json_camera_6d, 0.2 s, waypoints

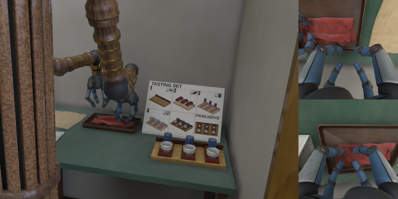R -143 109 1614, -16 94 30, -57 -34 75, 47, tips 0 -34 179, 34 0 179, 0 33 179, -34 0 178. L -295 19 1695, 3 92 40, -81 25 -53, 60, tips 0 40 179, 39 0 179, 0 -40 179, -40 0 179. Base. Camera 617, 6 -96 -28
{"right": {"position": [-0.143, 0.109, 1.614], "rotation": [-0.808, 0.045, -0.588, -0.566, -0.336, 0.753], "gripper": 0.047, "thumb": [0.000, -0.034, 0.179], "index": [0.034, 0.000, 0.179], "middle": [0.000, 0.033, 0.179], "ring": [-0.034, 0.000, 0.178]}, "left": {"position": [-0.295, 0.019, 1.695], "rotation": [0.582, 0.309, -0.752, -0.813, 0.252, -0.526], "gripper": 0.060, "thumb": [0.000, 0.040, 0.179], "index": [0.039, 0.000, 0.179], "middle": [0.000, -0.040, 0.179], "ring": [-0.040, 0.000, 0.179]}, "base": [0.000, 0.000, 0.000]}

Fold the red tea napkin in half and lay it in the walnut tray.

{"right": {"position": [-0.144, 0.117, 1.615], "rotation": [-0.808, 0.046, -0.588, -0.567, -0.337, 0.752], "gripper": 0.048, "thumb": [0.000, -0.034, 0.179], "index": [0.034, 0.000, 0.179], "middle": [0.000, 0.033, 0.179], "ring": [-0.034, 0.000, 0.178]}, "left": {"position": [-0.295, 0.019, 1.695], "rotation": [0.582, 0.309, -0.752, -0.813, 0.252, -0.526], "gripper": 0.060, "thumb": [0.000, 0.040, 0.179], "index": [0.040, 0.000, 0.179], "middle": [0.000, -0.040, 0.179], "ring": [-0.040, 0.000, 0.179]}, "base": [0.000, 0.000, 0.000]}
